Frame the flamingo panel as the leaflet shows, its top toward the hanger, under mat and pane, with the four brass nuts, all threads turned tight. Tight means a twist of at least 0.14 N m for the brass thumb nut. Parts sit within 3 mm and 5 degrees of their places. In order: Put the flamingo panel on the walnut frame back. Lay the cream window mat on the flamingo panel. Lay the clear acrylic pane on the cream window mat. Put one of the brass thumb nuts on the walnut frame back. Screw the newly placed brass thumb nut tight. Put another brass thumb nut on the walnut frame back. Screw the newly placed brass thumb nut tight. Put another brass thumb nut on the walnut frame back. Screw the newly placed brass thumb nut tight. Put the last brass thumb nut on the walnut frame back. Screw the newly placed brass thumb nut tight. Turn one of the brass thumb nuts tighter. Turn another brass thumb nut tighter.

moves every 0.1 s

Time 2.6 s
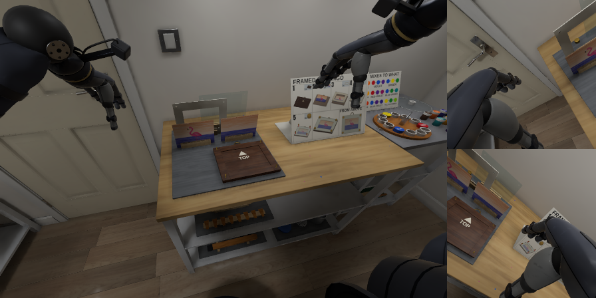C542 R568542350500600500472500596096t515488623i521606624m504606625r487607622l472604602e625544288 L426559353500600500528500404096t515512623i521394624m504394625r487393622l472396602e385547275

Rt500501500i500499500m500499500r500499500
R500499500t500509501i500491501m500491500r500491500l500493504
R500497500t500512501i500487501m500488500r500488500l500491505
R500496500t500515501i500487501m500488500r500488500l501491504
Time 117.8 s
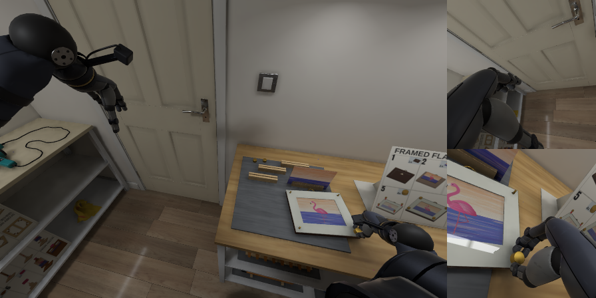C542 R626660316499600500556500583014t515531624i524560625m506560625r490543556l478542551e589622220 L426561353500600500529500404096t515512623i521394624m504394625r487393622l472396602e385550276

R498499501499552500500e471526534
R499499501499552500500e480520540
R499499501499553500500e488516545
R499499501499545499500
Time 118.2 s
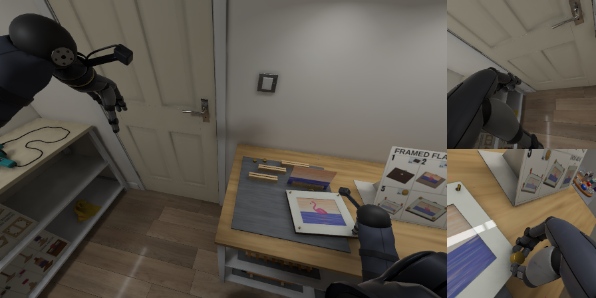C542 R626660316499600501598500519014t515531624i524560625m506560625r490543556l478542551e578632235 L426561353500600500529500404096t515512623i521394624m504394625r487393622l472396602e385550276

R499498501498524499500
R498498501498507500500
hold
R499499500500500501500
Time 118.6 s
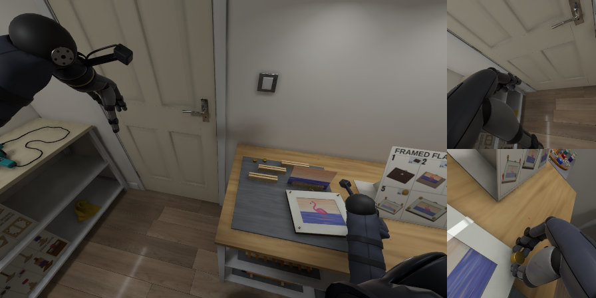C542 R626660316500600500600500497014t515531624i524560625m506560625r490543556l478542551e576633242 L426561353500600500529500404096t515512623i521394624m504394625r487393622l472396602e385550276

hold
Rt501508498i499495499m500496499
R500498500500499500500t501504499i499497499m500498499
R500498500500497500500t500501500i500499500m500499500
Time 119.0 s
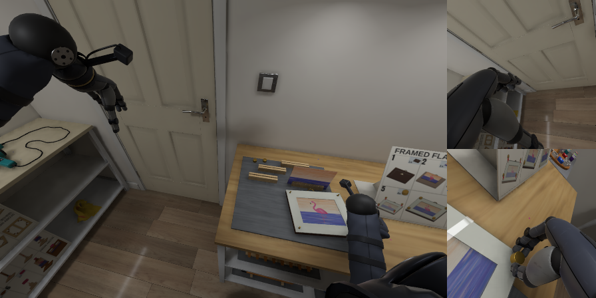C542 R626660316500600500600500498014t515531624i524560625m506560625r490543556l478542551e576633242 L426561353500600500529500404096t515512623i521394624m504394625r487393622l472396602e385550276

R499499500500492500500t500499500i500501500m500501500
R499499500500483500500t500498500i500503500m500502500e512493481
R499499500500472500500t500497499i500503499m500503499
R499500499500459500500t500494500i500507500m500507499r500499501l500499501
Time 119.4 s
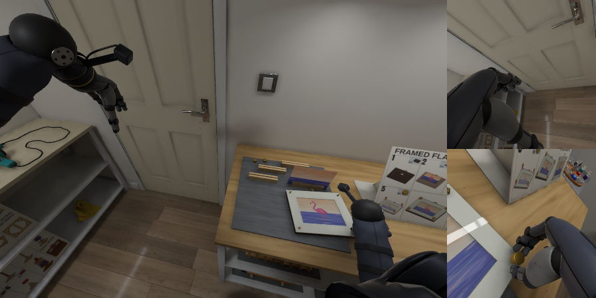C542 R626660316500600500597500523020t515528624i524563625m506563625r490543556l478542551e581631234 L426561353500600500529500404096t515512623i521394624m504394625r487393622l472396602e386550276

R499500499500451500500t500496500i500507500m500508499r500499502l500500503
R500499499500448500500m500506500r500498506l500499504e543461456
R500499500501448501500m500502501r500499504l501498506
R500500499501448501500r501497504l501499503
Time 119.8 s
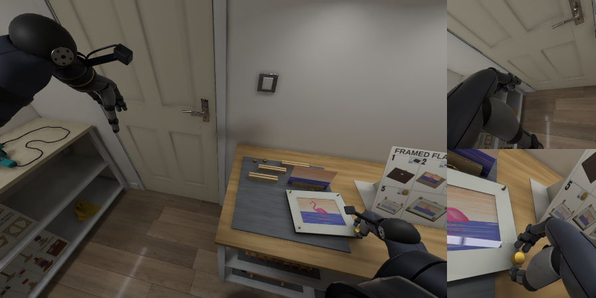C542 R625659316501600499555501583031t514524624i524570625m506571625r490541561l478541556e598615217 L426561353500600500529500404096t515512623i521394624m504394625r487393622l472396602e386550276

R501500499501450501500r500498503l500500502
R501500500501455501500t501500501r500499503l500500502
R501500500500459501500e537455512
R502500499500460500500e521479517
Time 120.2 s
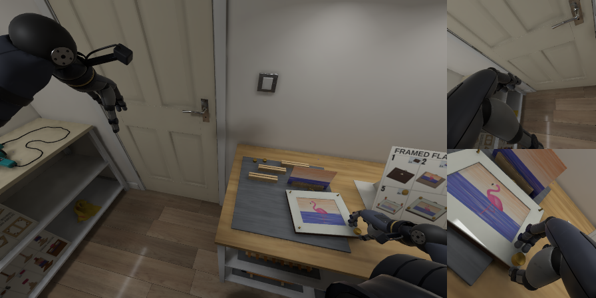C542 R625660316500600499490501599031t515524624i524570625m506570625r490539564l478540559e618592217 L426561353500600500529500404096t515512623i521394624m504394625r487393622l472396602e385550276

R502499500501459500500r500501501l501499501e504509520
R500500500501457501500r500501501e500519526
R499500500500453501500r500501501
R500500500500449500500r500500501
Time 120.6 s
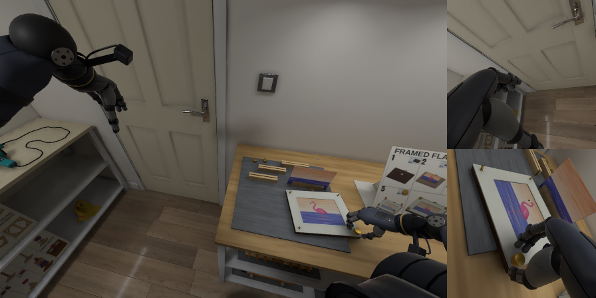C542 R625660316500600500432500573031t515524625i524570625m506570625r490540565l479539560e621595228 L426561353500600500529500404096t515512623i521394624m504394625r487393622l472396602e386550276

R501500501500448500500
R501500501499448500500
R500499500499448499500
R500499499500447499500e512477549
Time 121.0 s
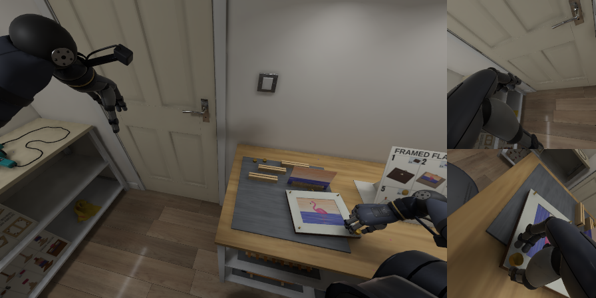C542 R625660316500600501400500504031t515524625i524570625m506570625r490540566l479539560e627590248 L426561353500600500529500404096t515512623i521394624m504394625r487393622l472396602e385550276

R501500499499447500500
R502499500499455500500
R501499500500475500500
R500500499500492500500
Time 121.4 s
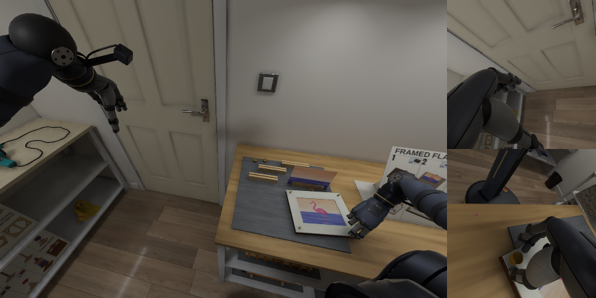C542 R625659316500600500416500445031t515524625i524570625m506570625r490540566l479539560e629583262 L426561353500600500529500404096t515512623i521394624m504394625r487393622l472396602e386550275

hold
hold
hold
hold
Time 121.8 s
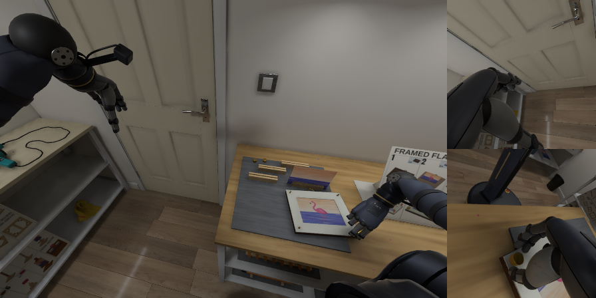C542 R625659316500600500417500445031t515524625i524570625m506570625r490540566l479539560e629583263 L426561353500600500529500404096t515512623i521394624m504394625r487393622l472396602e385550276

hold
R500501500
hold
hold
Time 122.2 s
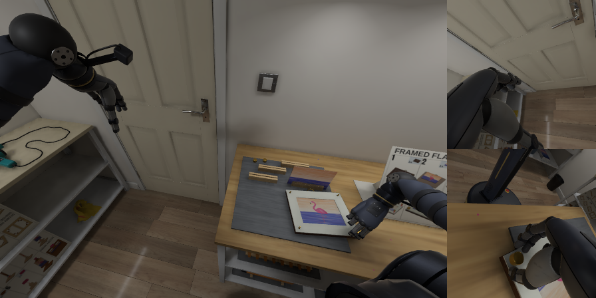C542 R625660316500600500417500445031t515524625i524570625m506570625r490540566l479539560e629584263 L426561353500600500529500404096t515512623i521394624m504394625r487393622l472396602e385550276

Rt500502500i499499500m500498500
Rt500506500i499496500m500495500
R501500500i500496500m500495500
R501500500500501500500t500506500i500496500m500495500
R501500500t500505500i500496500m500495500
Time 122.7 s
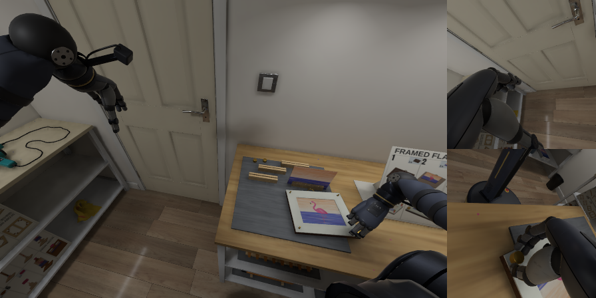C542 R626660316500600500416500446019t515530625i524565625m506564626r490540566l479539560e629584263 L426561353500600500529500404096t515512623i521394624m504394625r487393622l472396602e385550276

R501500500500501500500t500501500i500496500m500495500
R500500500500502500500i500496500m500494499
R500500500500505500500t500503499i500499500m500499499
R500500500500512500500t501509497i499498499m500498498r500500499l500500499
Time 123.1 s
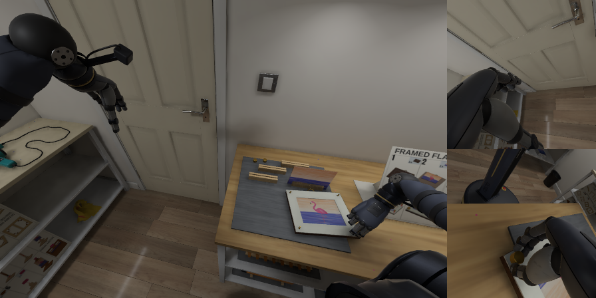C542 R626660316500600500413500451016t515531625i524563625m506561625r490540566l479539560e629584262 L426561353500600500529500404096t515512623i521394624m504394625r487393622l472396602e386550276

R500500500500521500500t501515496i499496499m500495498r500500497l500500497e501502486
R500500499500534500500t502516495i499494498m500493497l501500497
R499500499500546500500r500500497
R499500499500551500500i499494498r500500497l501501498
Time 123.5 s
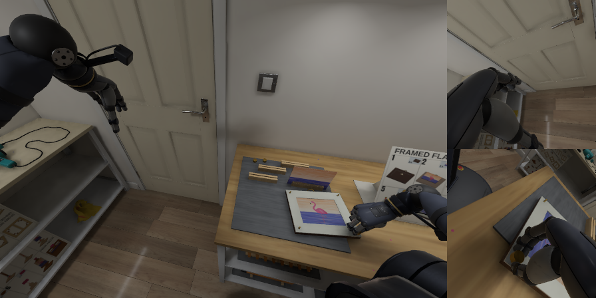C542 R626660316500600500400500504014t514533624i524562625m507561625r490540562l479539557e628587251 L426561353500600500529500404096t515512623i521394624m504394625r487393622l472396602e385550276

R499500499500552500500m499494498l500500498e491512450
R499500500500553500500r500500497l500500498
R499499500500553500500r500500497l500500498e482515450
R499499500501553499500e476519453
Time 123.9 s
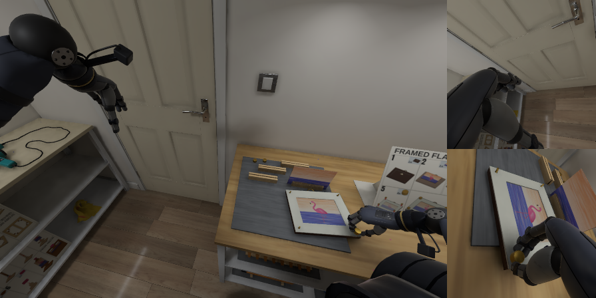C542 R626660316500600499432501574013t514533624i523562625m506561625r490540559l479540554e623593231 L426561353500600500529500404096t515512623i521394624m504394625r487393622l472396602e385550276

R499500500501552499500r500501498l500501498e469526459
R499500501501551500500e459538469
R499500501501551500500e456540479
R499500502500551499500r500501499l500501499e455540489
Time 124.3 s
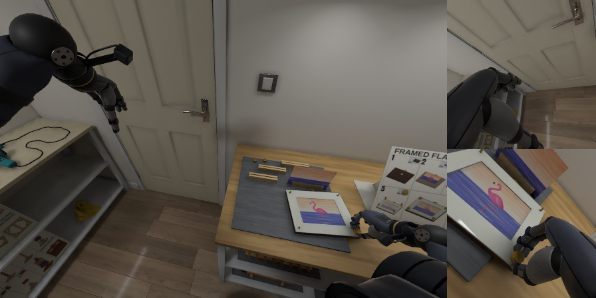C542 R626660316499600500503500600013t515533624i523562625m506560625r490541558l478541552e608606217 L426561353500600500529500404096t515512623i521394624m504394625r487393622l472396602e386550276

R499499502500552499500
R499499502500553499500
R499500502500553499500r499501499e451541527
R499500502500552499500e462532534
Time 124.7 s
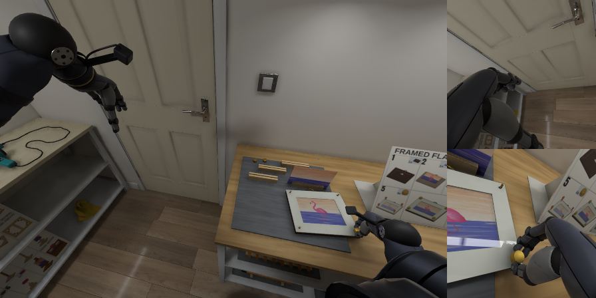C542 R626660316499600500572500569013t515533624i523562625m506560625r490542556l478541551e587624221 L426561353500600500529500404096t515512623i521394624m504394625r487393622l472396602e386550276

R499499502499552500500e475523539
R500499502499553500500e487516543
R500499502499551499500
R500499502499533499500e490509535
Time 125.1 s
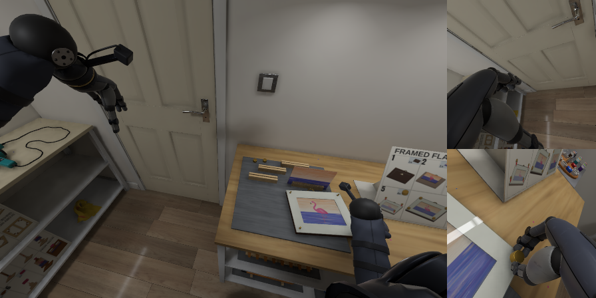C542 R626660316500600501600500502013t514533624i523563625m506561625r490542556l478542551e577632238 L426561353500600500529500404096t515512623i521394624m504394625r487393622l472396602e385550276

hold
R500499501499502500500
R500499500
Rt502511497m500495498r500501499
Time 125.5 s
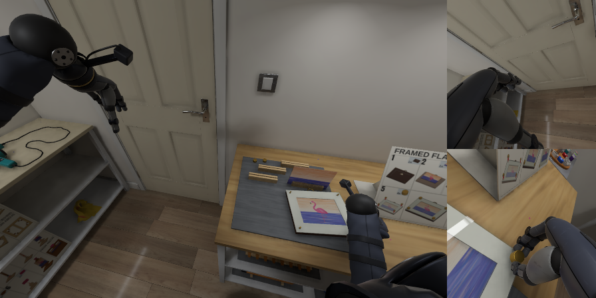C542 R626660316500600500600500497013t515533624i523562625m506561625r490542556l478542551e577633242 L426561353500600500529500404096t515512623i521394624m504394625r487393622l472396602e385550276

R500499501500498500500t501504499i500498499m500498499r500501500
R500499501500495500500t500499500i500501500m500501500r500499500
R500499500500486500500t500498500i500502500m500502500r500499500
R500499500500476500500t500497500i500503500m500503500
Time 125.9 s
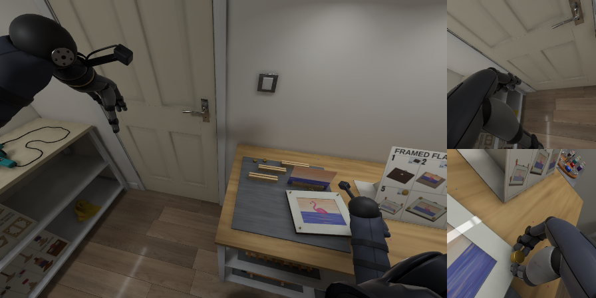C542 R626660316500600500599500512018t515531624i524565625m506563625r490541556l478542551e578632239 L426561353500600500529500404096t515512623i521394624m504394625r487393622l472396602e386550276

R500499500500464500500t500496500i500504500m500504500
R500499500500454500500t500494500i500506500m500507500r500499504l500499503e532475455
R500499500500449500500i500503500
R500500499501448501500r500499507
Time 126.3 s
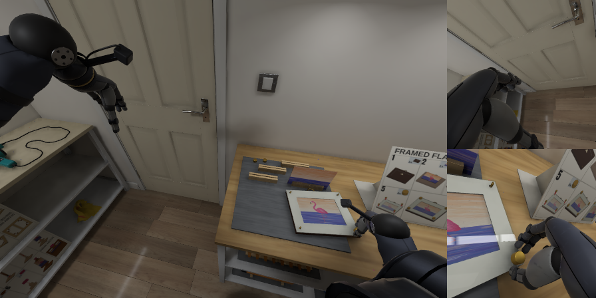C542 R626660317501600499569501572030t514525624i524570625m506570625r490540560l478541554e591622223 L426561353500600500529500404096t515512623i521394624m504394625r487393622l472396602e386550276

R501500499501448501500l501498503
R500500500501448501500r500500504l501498503
R500499500501452501500t501499500r500500502l501499503
R501500500501456501500r500500502
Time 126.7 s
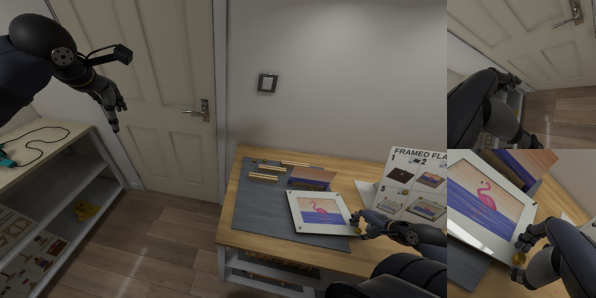C542 R626660317500600499502501600031t515524624i524569625m506570625r490540565l479539557e613599215 L426561353500600500529500404096t515512623i521394624m504394625r487393622l472396602e385550276

R502500500500458500500l500500502e528468516
R502500500500459500500e508501519
R500499501501458501500e499519523
R499500500501454501500
